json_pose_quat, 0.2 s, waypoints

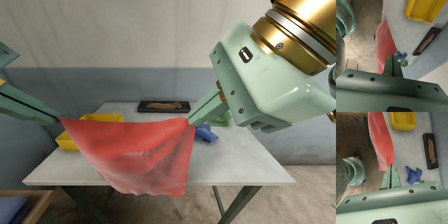R 383 -49 1136, 38 41 -83, 91 1 41, 2. L 384 206 1135, 38 -34 -86, 92 0 40, 2. Base. Head 0 32. Camera 226 0 1243, 85 0 -52, 0 -100 0
{"right": {"position": [0.383, -0.049, 1.136], "rotation": [0.003, 0.643, 0.709, 0.289], "gripper": 0.002}, "left": {"position": [0.384, 0.206, 1.135], "rotation": [0.263, 0.705, 0.658, 0.024], "gripper": 0.002}, "base": [0.000, 0.000, 0.000], "head": [0.000, 0.551]}

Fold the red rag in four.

{"right": {"position": [0.384, -0.048, 1.135], "rotation": [0.003, 0.643, 0.710, 0.289], "gripper": 0.001}, "left": {"gripper": 0.004}, "head": [-0.002, 0.551]}
